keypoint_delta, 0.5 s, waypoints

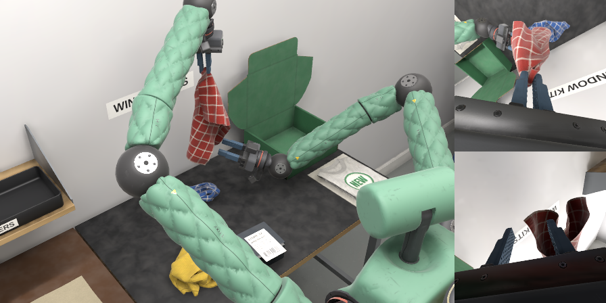R -28 1032 1428, -94 -26 20, -21 0 -98, 55. L -76 686 1346, 2 98 17, -100 1 10, 10. Base. Camera 1223, -1 59 81, 100 2 0

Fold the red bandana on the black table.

R467490511493500482503500490 L500500500505500500496500501 B500500500
